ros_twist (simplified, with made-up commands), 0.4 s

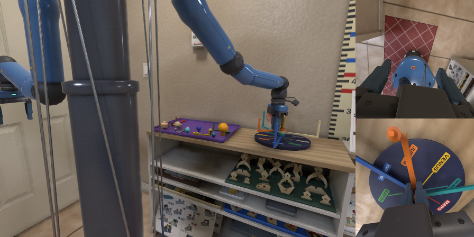R 237 -754 75, 0 0 -100, 100 1 0, 9. L 281 452 165, 2 2 -100, 76 -65 0, 94. Base. Camera -643 -110 339, 97 -15 -21, -16 -99 -1

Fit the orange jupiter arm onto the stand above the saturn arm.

right_twist: {linear: {x: 0.000, y: 0.000, z: 0.000}, angular: {x: 0.00, y: 0.00, z: 0.00}}
right_gripper: {position: 0.022}
left_twist: {linear: {x: 0.000, y: 0.000, z: 0.000}, angular: {x: 0.00, y: 0.00, z: 0.00}}
left_gripper: {position: 0.094}
cmd_vel: {linear: {x: 0.000, y: 0.000}, angular: {z: 0.000}}
